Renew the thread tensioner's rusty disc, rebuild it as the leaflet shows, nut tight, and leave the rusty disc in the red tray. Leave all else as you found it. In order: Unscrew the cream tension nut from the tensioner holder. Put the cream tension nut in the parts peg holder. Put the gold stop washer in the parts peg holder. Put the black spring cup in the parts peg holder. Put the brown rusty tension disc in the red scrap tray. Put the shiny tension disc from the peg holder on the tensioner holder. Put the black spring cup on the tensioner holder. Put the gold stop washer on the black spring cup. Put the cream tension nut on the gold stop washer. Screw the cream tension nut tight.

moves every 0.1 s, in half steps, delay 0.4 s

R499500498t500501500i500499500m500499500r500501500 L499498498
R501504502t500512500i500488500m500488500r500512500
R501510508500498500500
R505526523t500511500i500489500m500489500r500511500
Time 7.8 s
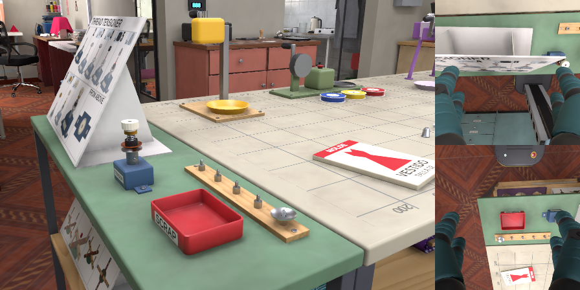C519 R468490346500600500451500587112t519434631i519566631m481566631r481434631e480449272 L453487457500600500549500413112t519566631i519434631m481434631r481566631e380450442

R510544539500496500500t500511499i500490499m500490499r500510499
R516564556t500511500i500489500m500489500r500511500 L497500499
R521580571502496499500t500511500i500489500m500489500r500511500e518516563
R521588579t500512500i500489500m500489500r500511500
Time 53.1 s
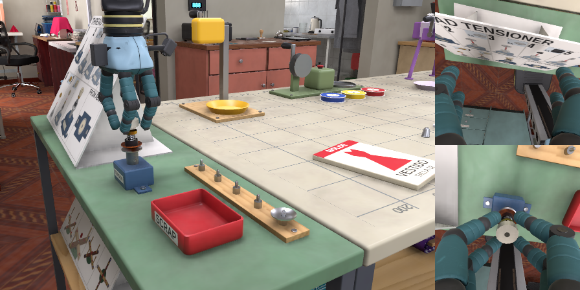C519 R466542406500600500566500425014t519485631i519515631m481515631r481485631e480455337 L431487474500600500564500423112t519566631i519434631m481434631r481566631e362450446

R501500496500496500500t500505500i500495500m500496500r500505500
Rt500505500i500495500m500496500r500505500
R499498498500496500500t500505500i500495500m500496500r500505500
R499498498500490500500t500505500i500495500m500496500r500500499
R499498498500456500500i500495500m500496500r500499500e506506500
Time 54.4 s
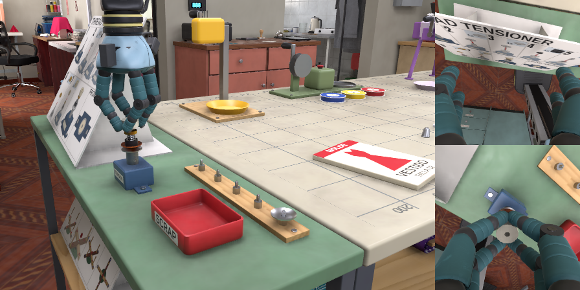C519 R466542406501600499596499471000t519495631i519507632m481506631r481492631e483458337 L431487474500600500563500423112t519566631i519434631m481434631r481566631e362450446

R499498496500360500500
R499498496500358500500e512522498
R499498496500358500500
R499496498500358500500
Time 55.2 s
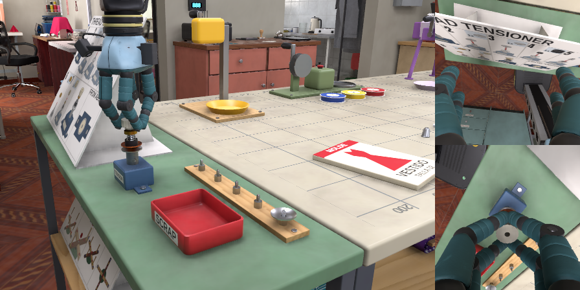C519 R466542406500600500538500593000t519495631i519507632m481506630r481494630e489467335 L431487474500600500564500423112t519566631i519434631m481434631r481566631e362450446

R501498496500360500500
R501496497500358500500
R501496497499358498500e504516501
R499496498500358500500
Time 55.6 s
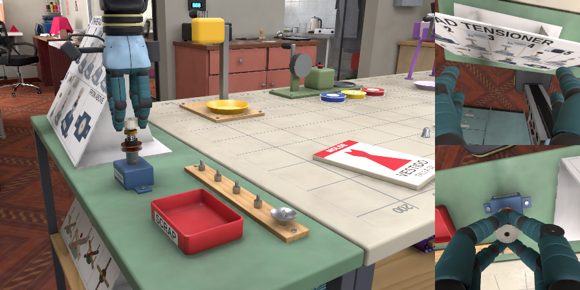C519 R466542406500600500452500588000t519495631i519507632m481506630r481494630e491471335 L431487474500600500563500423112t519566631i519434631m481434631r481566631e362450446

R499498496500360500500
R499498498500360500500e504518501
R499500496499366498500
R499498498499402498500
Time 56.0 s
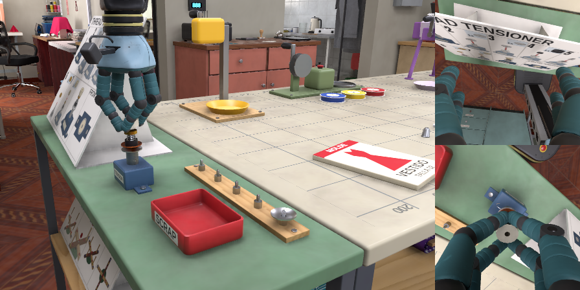C519 R466542406500600500404500527000t519495631i519507631m481506630r481494630e492474335 L431487474500600500563500423112t519566631i519434631m481434631r481566631e362450446

hold
hold
hold
hold
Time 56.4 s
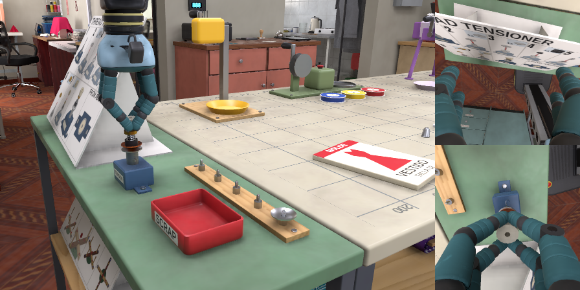C519 R466542406500600500412500452000t519495631i519507631m481506630r481494630e493476335 L431487474500600500564500423112t519566631i519434631m481434631r481566631e362450446

hold
R501496496t500508497i500487494m500491496r500509496
R501492496t500507497i500488495m500492496r500508496
Rt500506497i500489495m500493497r500507497
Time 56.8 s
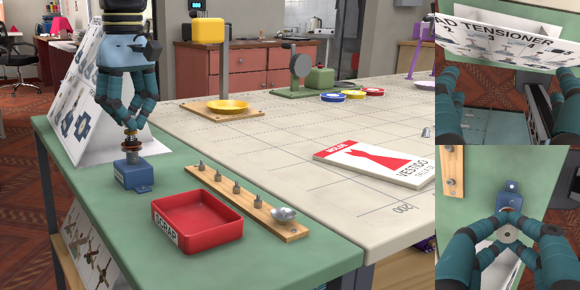C519 R466542406501600500426500432000t519495631i519507631m481506630r481494630e493477335 L431487474500600500563500423112t519566631i519434631m481434631r481566631e362450446

Ri500490495
Rm500494497r500506497
R499498498t499505498i500490496
Ri500491496
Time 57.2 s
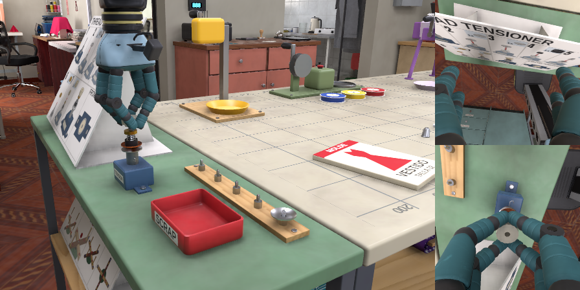C519 R466541406501600500426500432000t519495631i519507632m481506630r481494630e493477335 L431487474500600500563500423112t519566631i519434631m481434631r481566631e362450446

Rr500505498
R499494498m500494498
R499486496
R503474495501502502500e499486496
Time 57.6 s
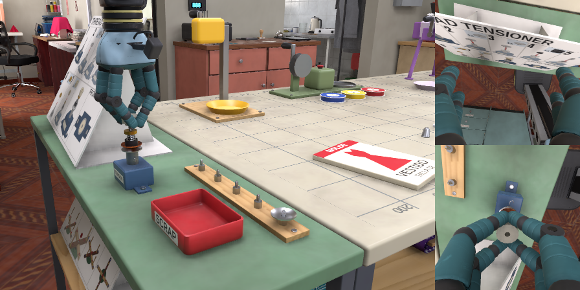C519 R466541406501600500426500432000t519495631i519507632m481506630r481494630e493477335 L431487474500600500563500423112t519566631i519434631m481434631r481566631e362450446

R508462493501506502500e499480492
R528460489500516500500
R553472481500526500500
R583486469500534500500
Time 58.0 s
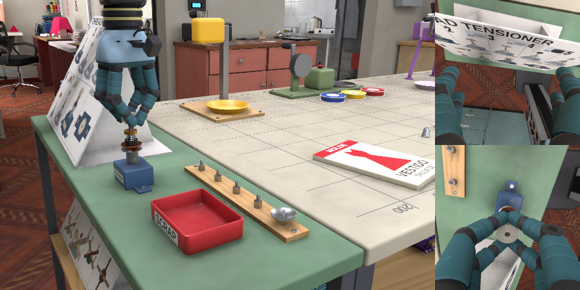C519 R466540406501600500426500432000t519495631i519507632m481506631r481494630e493477335 L431487474500600500563500423112t519566631i519434631m481434631r481566631e362450446

R605498462500536500500
R621502457500538500500e526506443
R626502455500538500500e522506445
R626504455499538498500e519508448
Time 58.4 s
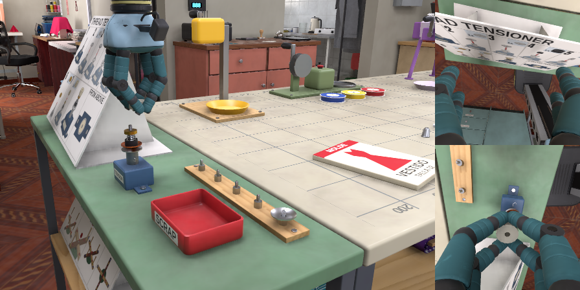C519 R472534404500600500420500440000t519495631i519507632m481506631r481494630e494474332 L431487474500600500563500423112t519566631i519434631m481434631r481566631e362450446

R623506457499540498500e516510457
R605516462499540498500e512512471
R577528471499540498500
R548532480499538498500
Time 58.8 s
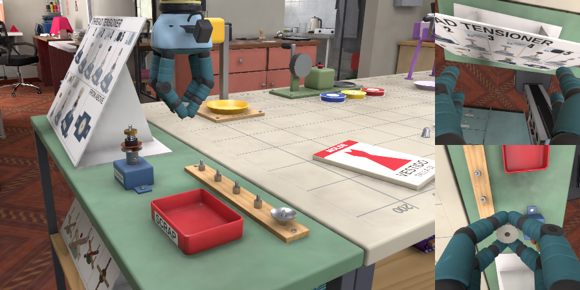C519 R488534399500600500410500455000t519495631i519507632m481506631r481494630e498475323 L431487474500600500563500423112t519566631i519434631m481434631r481566631e362450446

R522526491499538498500
R509516495499532498500
hold
R499502498502510499500
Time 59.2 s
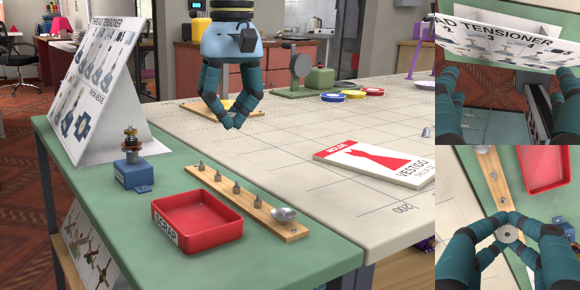C519 R507538392500600500402500479000t519495631i519507632m481506631r481494630e501476316 L431487474500600500564500423112t519566631i519434631m481434631r481566631e362450446

hold
hold
hold
R497510497
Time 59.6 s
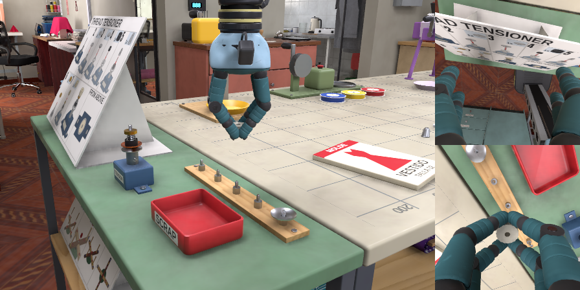C519 R509540392500600499400500495000t519495631i519507632m481506631r481494630e501478316 L431487474500600500563500423112t519566631i519434631m481434631r481566631e362450446

R499524496
R498546494
R498564494
R498572492e502524508
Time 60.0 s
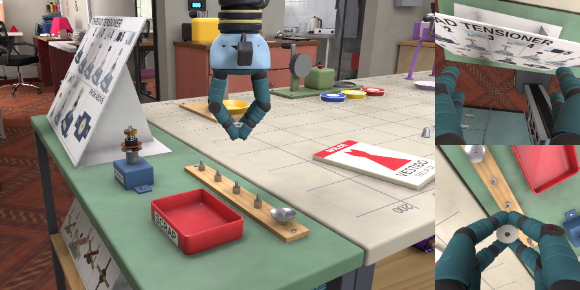C519 R509541392500600500400500496000t519495631i519507632m481506631r481494630e501478316 L431487474500600500563500423112t519566631i519434631m481434631r481566631e362450446

R498570492e502524506
R498554494
R499538496
R499524496
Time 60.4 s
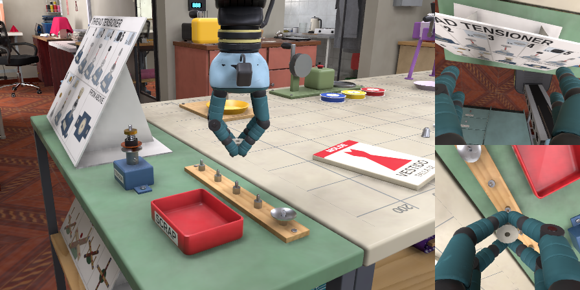C519 R509548391500600500400500496000t519495631i519507632m481506631r481494630e502481316 L431487474500600500563500423112t519566631i519434631m481434631r481566631e362450446

R499520496
R499518498
R499518498
R499514498
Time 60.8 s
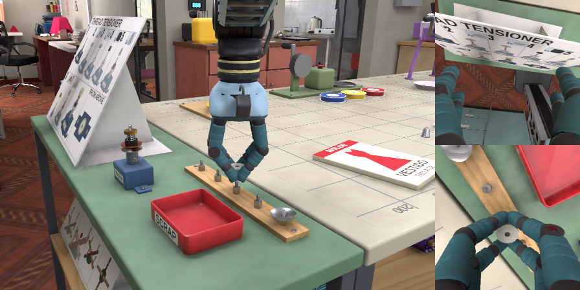C519 R509556391500600500400500496000t519495631i519507632m481506631r481494630e502484316 L431487474500600500564500423112t519566631i519434631m481434631r481566631e362450446

hold
hold
hold
hold
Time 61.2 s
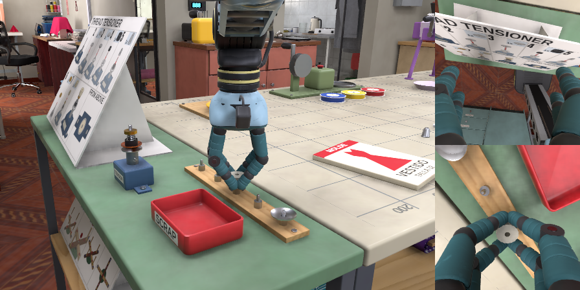C519 R509560391500600500400500496000t519495631i519507632m481506631r481494630e502486316 L431487474500600500563500423112t519566631i519434631m481434631r481566631e362450446

Rt500503498i500494497m500497498r500503498
Rt500495500i500502499m500504500r500496500
Rt500487500i500511499m500512500r500488500
Rt499485500i500514500m500514501r500486501
Rt499487500i500514500m500513501r500487501
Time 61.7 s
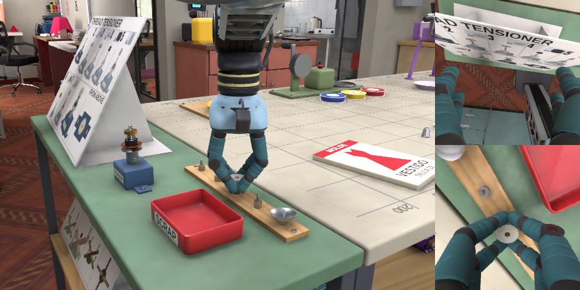C519 R509561391500600500400500496000t519495631i519507632m481506631r481494630e502486317 L431487474500600500563500423112t519566631i519434631m481434631r481566631e362450446

Rt500494500i500508500m500507500r500493500
Ri500503500r500497500
hold
R497494499
